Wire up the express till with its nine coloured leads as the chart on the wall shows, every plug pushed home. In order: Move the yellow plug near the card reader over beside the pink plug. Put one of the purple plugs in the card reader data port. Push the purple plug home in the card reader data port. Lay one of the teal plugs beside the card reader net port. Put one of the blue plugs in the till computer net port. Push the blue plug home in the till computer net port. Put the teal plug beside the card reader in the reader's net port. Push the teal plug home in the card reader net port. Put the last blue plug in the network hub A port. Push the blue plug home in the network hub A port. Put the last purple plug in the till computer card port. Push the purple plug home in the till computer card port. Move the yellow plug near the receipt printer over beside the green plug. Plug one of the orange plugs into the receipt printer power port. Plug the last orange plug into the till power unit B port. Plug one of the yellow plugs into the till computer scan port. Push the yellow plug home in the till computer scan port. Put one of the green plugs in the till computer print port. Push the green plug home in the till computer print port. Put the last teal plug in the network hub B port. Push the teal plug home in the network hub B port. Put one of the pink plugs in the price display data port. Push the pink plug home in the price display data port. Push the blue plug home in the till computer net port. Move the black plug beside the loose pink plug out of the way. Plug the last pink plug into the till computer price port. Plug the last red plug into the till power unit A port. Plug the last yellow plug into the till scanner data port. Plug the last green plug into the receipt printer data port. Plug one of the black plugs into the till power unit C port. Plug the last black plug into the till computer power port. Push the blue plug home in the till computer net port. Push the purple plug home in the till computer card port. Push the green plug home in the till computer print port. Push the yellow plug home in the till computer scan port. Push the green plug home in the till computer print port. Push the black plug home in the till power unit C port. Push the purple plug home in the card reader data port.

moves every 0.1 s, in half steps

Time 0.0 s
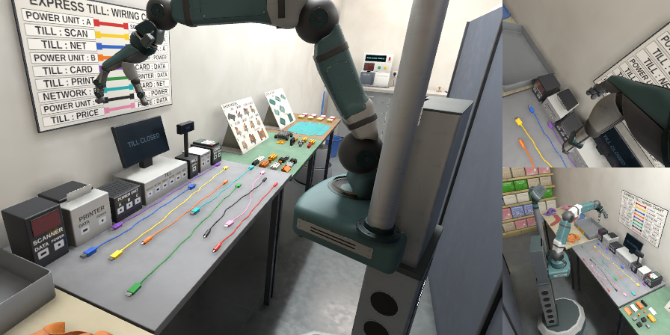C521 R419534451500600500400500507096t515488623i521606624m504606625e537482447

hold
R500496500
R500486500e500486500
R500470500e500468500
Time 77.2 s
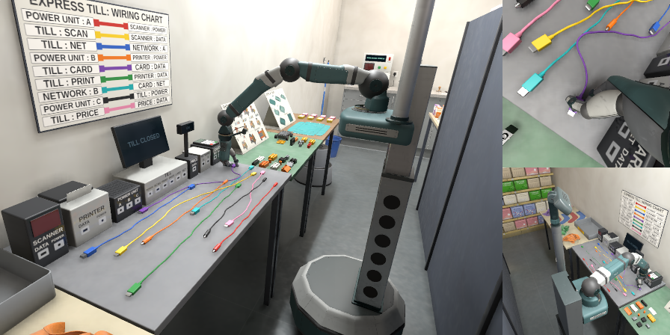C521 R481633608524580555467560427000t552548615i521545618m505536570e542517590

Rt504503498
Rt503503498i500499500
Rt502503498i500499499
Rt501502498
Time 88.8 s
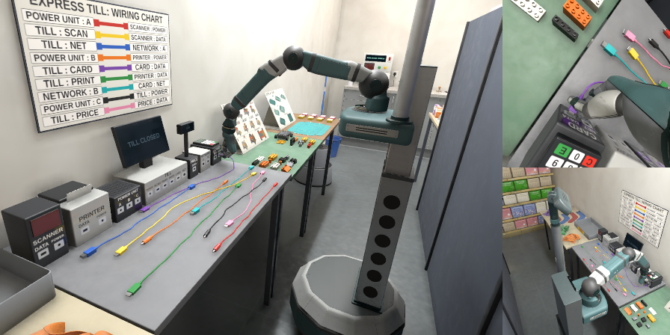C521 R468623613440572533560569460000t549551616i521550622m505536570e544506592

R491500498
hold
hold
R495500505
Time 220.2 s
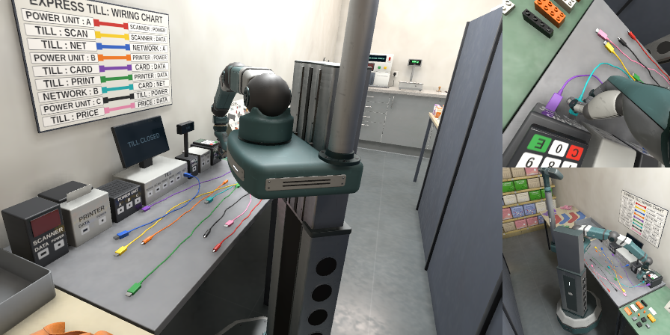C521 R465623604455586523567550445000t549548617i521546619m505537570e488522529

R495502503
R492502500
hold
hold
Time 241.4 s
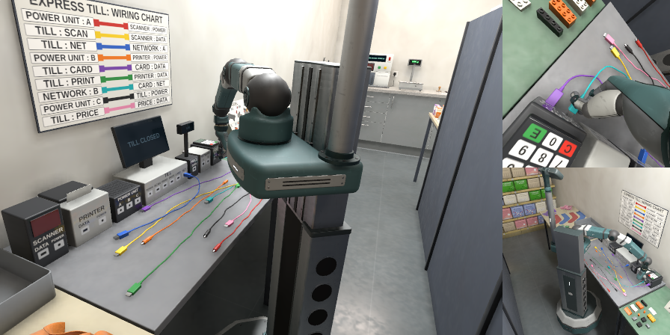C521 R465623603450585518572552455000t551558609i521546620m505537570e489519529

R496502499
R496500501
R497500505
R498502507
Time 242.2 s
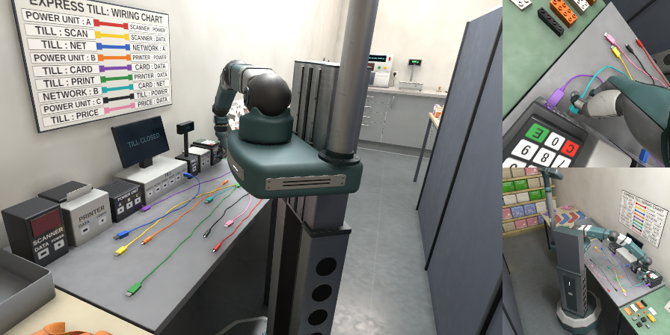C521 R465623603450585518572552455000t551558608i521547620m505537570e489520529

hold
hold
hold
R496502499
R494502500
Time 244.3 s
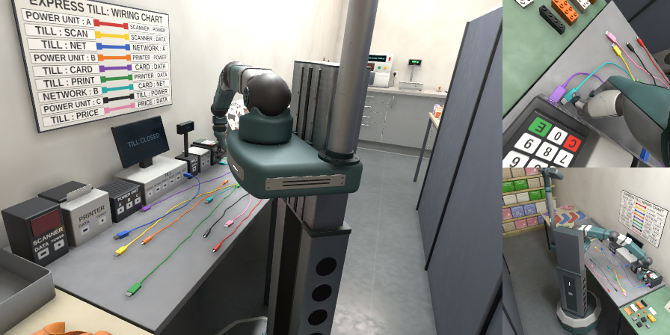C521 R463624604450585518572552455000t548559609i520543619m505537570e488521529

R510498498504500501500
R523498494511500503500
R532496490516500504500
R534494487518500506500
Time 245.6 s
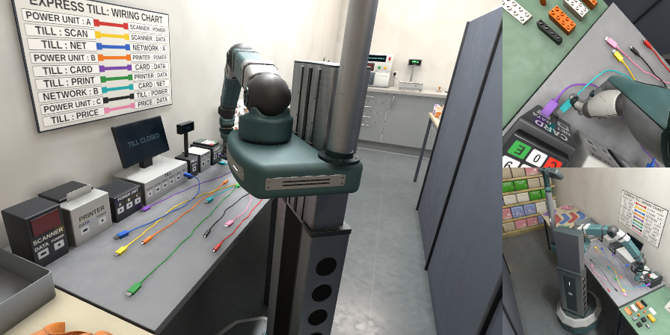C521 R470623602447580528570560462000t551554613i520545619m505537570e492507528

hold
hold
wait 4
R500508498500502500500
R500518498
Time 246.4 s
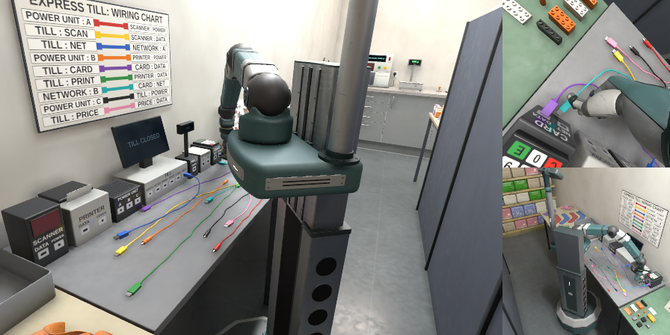C521 R470623602447580529570560462000t554553613i520545619m505537570e492508528

R498524499
R498524500
R500524500
R502526500
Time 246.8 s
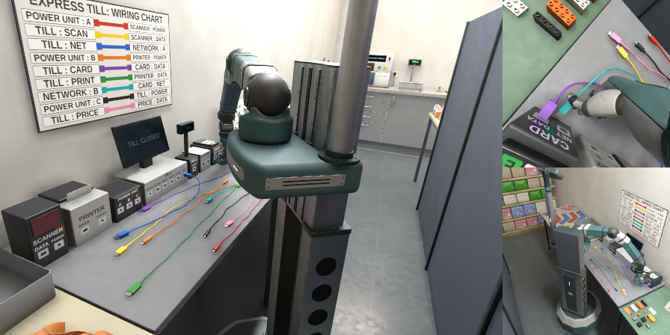C521 R470628601447580529570560462000t554553613i520545619m505537570e492512529

R500524500
R500522498
R498514490
R496506483
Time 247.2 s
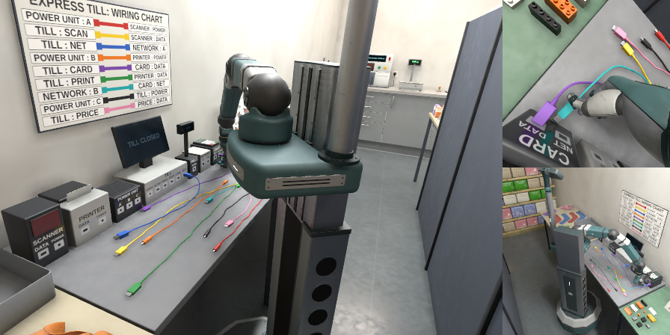C521 R470633601447580529570560462000t554553613i520545619m505537570e491515529

R492500477
R492500475t499501498
R493498479
R496494483
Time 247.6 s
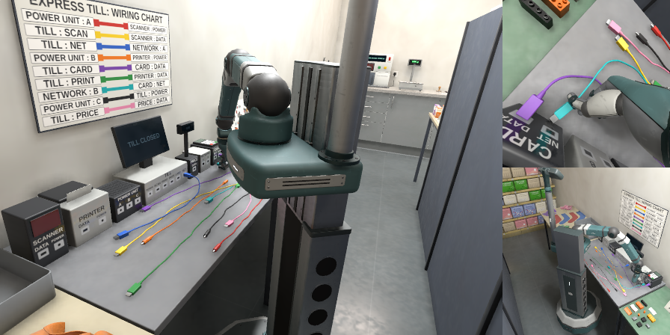C521 R468633596447580529570560462000t554553612i520545619m505537570e490511528

R497482488
R499470494t500500501
R500462500
R500462500t501500502
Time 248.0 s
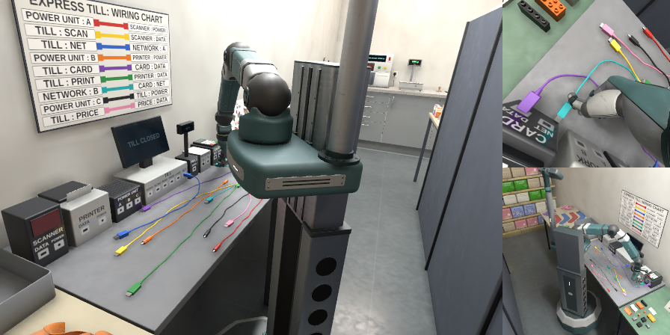C521 R468628594447580529570560462000t553553612i520545619m505537570e490505527

R500476500
R500492500
hold
hold
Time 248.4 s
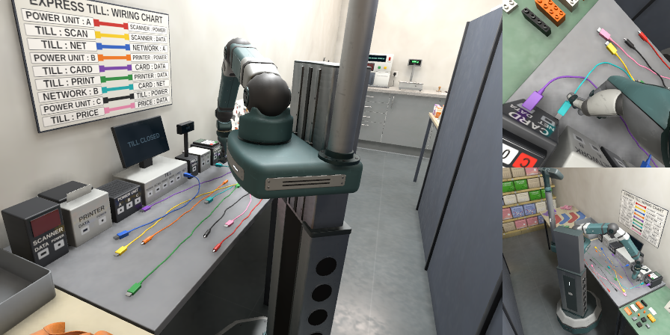C521 R468624595447580529570560462000t554553613i520545619m505537570e490503526

R505488495500514500500
R510478489500528500500
R511476487500532500500
R510478489500528500500
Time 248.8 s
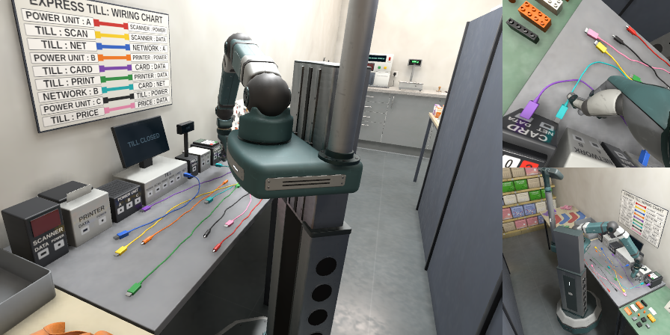C521 R469621593451580536564560453000t554553613i520545619m505537570e490499525

R505486495500518500500
hold
R500500500
hold
Rt493503500
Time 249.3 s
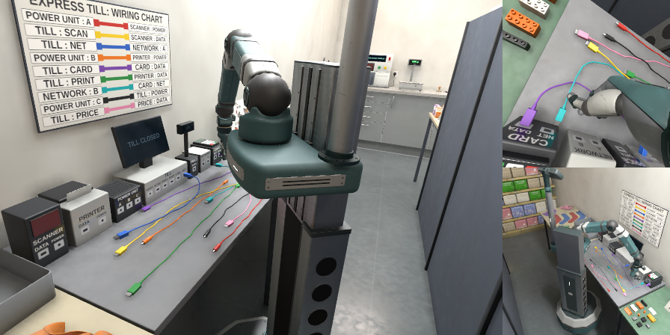C521 R470619593456580541559560446000t554553613i520545619m505537570e491497524

Rt499500500
hold
hold
Rt502499500
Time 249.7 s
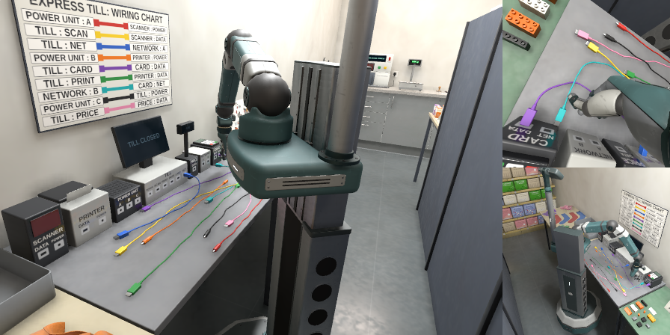C521 R470619593456580541559560446000t552554613i520545619m505537570e491497524

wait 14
Rt501498500
hold
hold
hold
hold
hold
hold
hold
hold
R492512508500490500500
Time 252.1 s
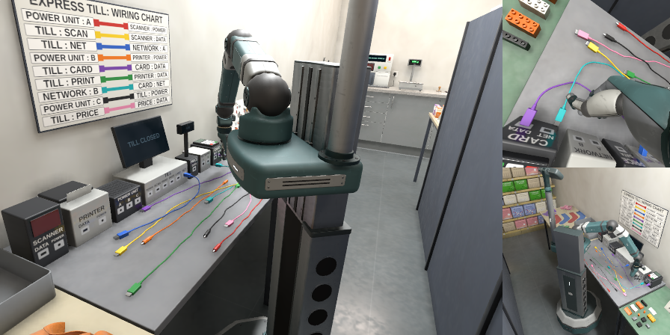C521 R470619593455580540559560447000t555552613i520545619m505537570e491497524

R484526518500478500500
R477536524500472500500
R478538526500472500500
R482536519500478500500
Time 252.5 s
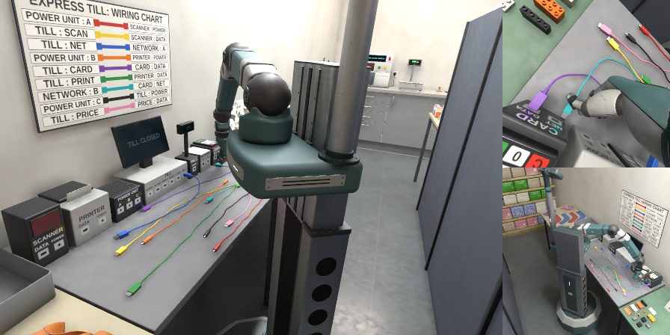C521 R466626597449580531568560458000t555551613i520545619m505537570e489507527

R488534511500486500500
R493528506
R499522502
R500512500
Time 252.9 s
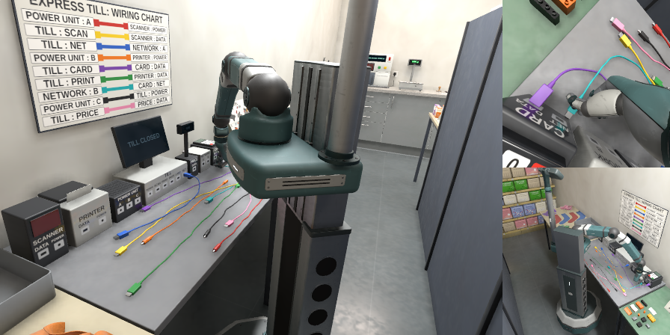C521 R464633599447580528571560462000t555551613i520545619m505537570e488514528

hold
hold
R501500504t500499500
R503502505
hold
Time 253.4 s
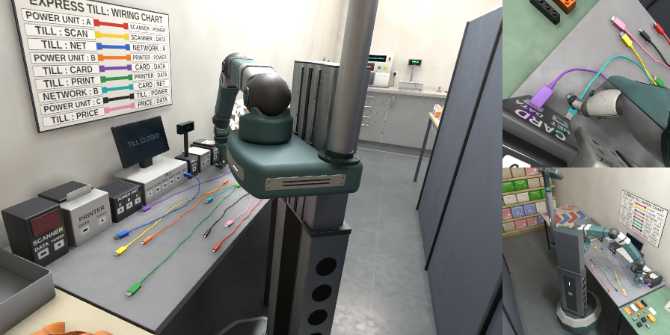C521 R465633599447580528570560462000t555551613i520545619m505537570e488515528

Rt500501500
hold
hold
Rt500499500
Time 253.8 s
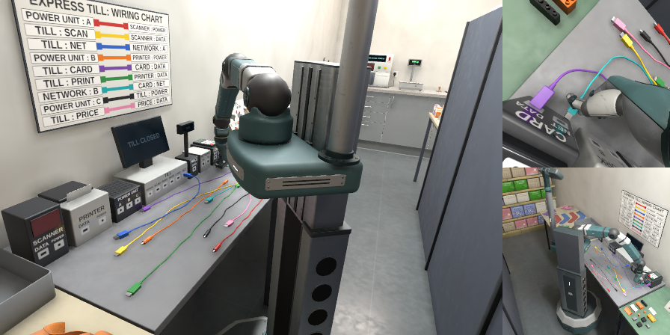C521 R465633599447580528570560462000t555552613i520545619m505537570e489515528

Rt489498504
hold
Rt489499503
Rt489497504i501500500
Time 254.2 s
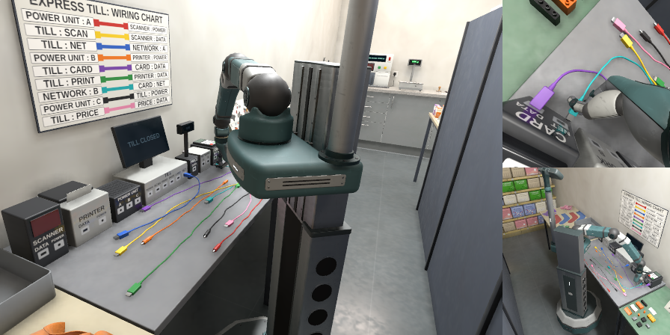C521 R465633599447580528570560462000t549550616i520545620m505537570e489515528

Rt489494504
Rt489494504
Rt489494504
Rt490497503i500498499
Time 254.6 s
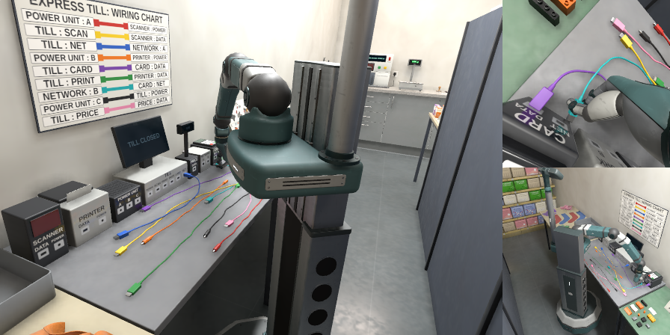C521 R465633599447580528570560462000t547543618i521546620m505537570e489515528

Rt490498503
hold
hold
hold
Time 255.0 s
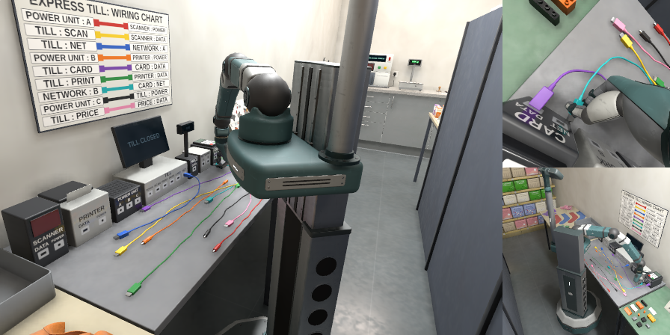C521 R465633599447580528570560462000t546539619i521546620m505537570e489515528

hold
R498498500
R502490500
R505480497
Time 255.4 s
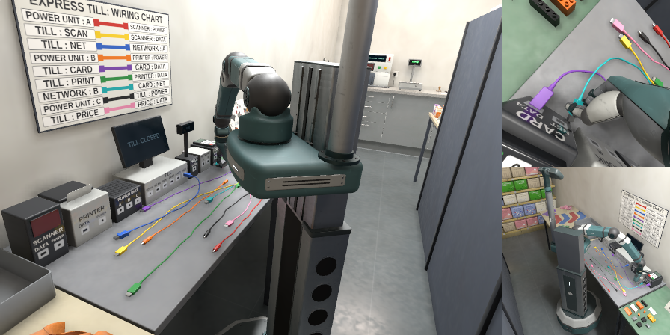C521 R465632599447580528570560462000t546539619i521547620m505537570e489514528

R505472497
R503472497
R502482500
hold
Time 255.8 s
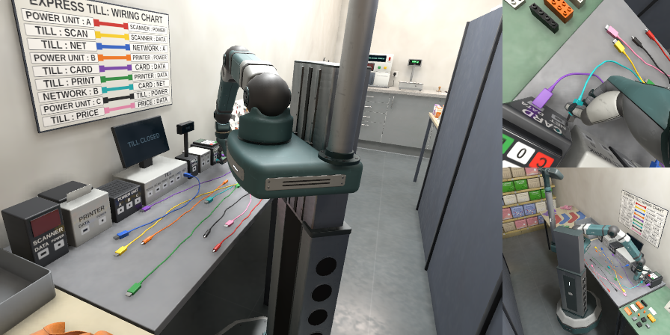C521 R466627599447580528570560462000t545538620i521547620m505537570e489509528

hold
R508512498
R515524494
R513528495
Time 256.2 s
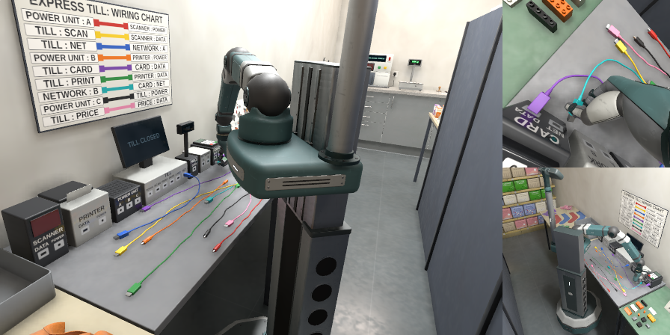C521 R467629598447580528570560462000t545538620i521547620m505537570e490510528

R505524497
R502514500
R500504500502500500500
hold
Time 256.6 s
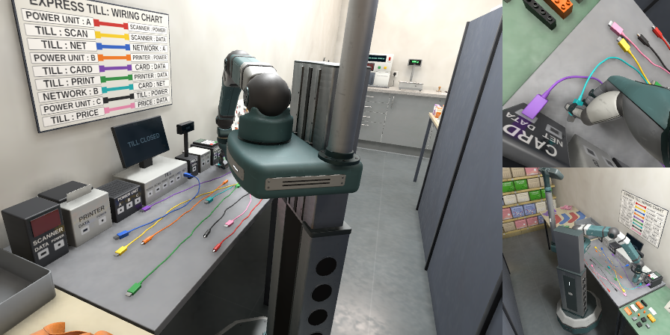C521 R468633598447580529570560462000t545538620i521547620m505537570e490512528

hold
R500500500500500500500t501504498
Rt502501499i500498499
Rt501499499
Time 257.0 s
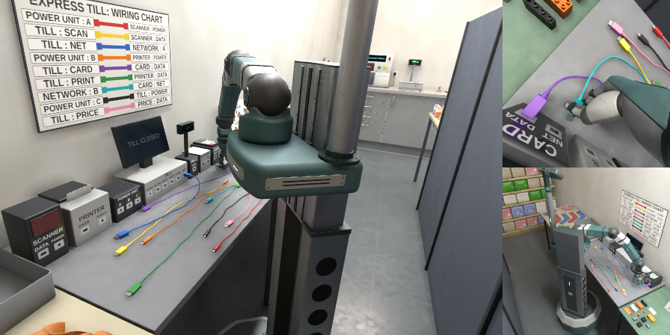C521 R468633598447580529570560462000t548538619i521546620m505537570e490512528

Rt500497500i500499499
Rt500497500
hold
Rt501498500
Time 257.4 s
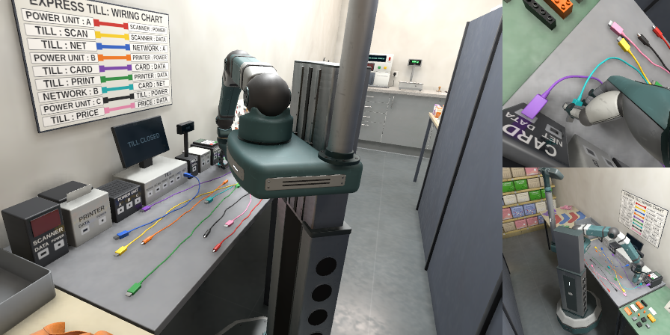C521 R468633598447580529570560462000t549535618i521545619m505537570e490512528

Rt501498500i500501500
hold
Rt505499498
Rt506500498
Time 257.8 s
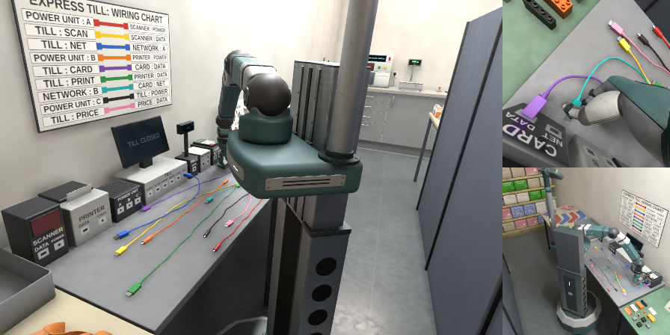C521 R468633598447580529570560462000t552534618i521546619m505537570e490512528

hold
Rt505500498
R500496500t509501496
R500482500
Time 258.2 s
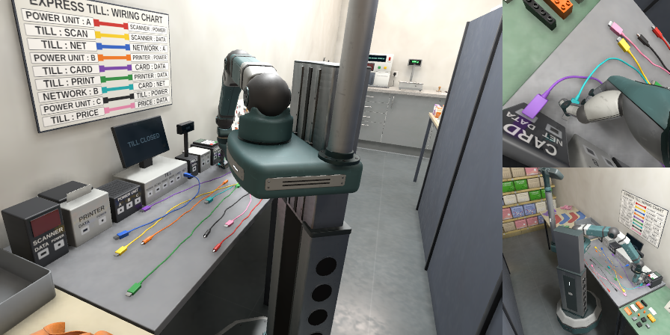C521 R468632598447580529570560462000t561534614i521546619m505537570e490512528

R501470498
R507468494500498500500
R514470488500496500500
R521468478500496500500
